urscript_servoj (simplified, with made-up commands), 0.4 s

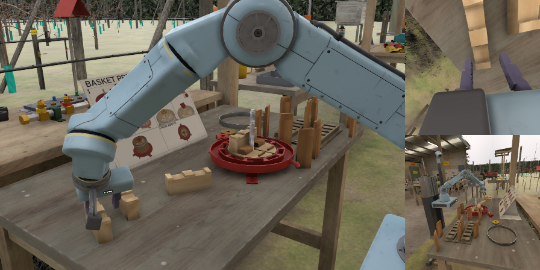R joints -35 53 -8 78 -35 43 62, 665 280 877, 39 -18 -90, -41 -91 0, 44. Torso joints 506. Base. Camera 93 671 1256, 56 -76 -32, -81 -59 -1
servoj([-0.6170, 0.9225, -0.1458, 1.3679, -0.6071, 0.7433, 1.0858])
rq_move(99)
set_torso([0.506])
set_base([0.000, 0.000, 0.0000])

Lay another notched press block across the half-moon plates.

servoj([-0.6183, 0.9345, -0.1480, 1.3670, -0.6049, 0.7314, 1.0948])
